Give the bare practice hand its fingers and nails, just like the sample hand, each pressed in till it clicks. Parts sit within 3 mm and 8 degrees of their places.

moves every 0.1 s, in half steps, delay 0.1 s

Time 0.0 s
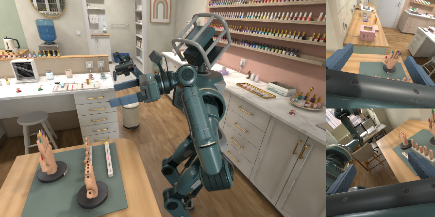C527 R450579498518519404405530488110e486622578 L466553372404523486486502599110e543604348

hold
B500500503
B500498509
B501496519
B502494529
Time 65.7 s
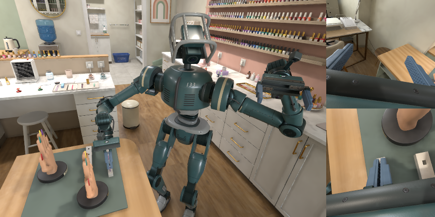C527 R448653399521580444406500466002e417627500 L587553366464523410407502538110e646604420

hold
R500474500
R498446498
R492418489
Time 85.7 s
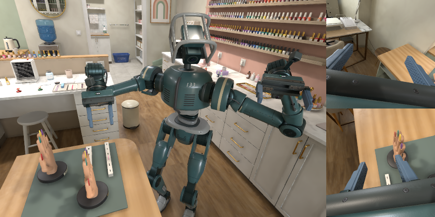C527 R449591392522576438406500466060e415600479 L587553366464523410407502538110e646604420

R518484516
hold
hold
hold
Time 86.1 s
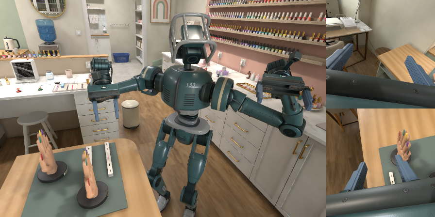C527 R453588395522576438406500466060e415598478 L587553366464523410407502538110e646604420

hold
hold
hold
hold
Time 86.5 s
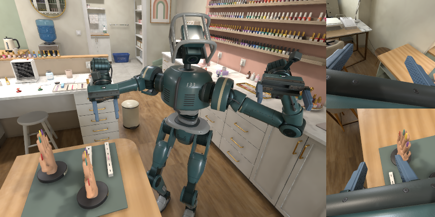C527 R452589395522576438406500466060e415598478 L587553366464523410407502538110e646604420

hold
hold
hold
hold
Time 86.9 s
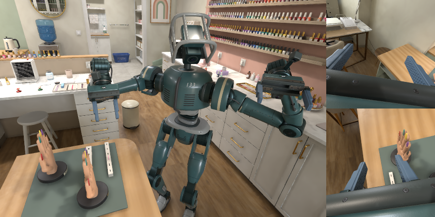C527 R452589395522576438406500466060e415598478 L587553366464523410407502538110e646604420

done
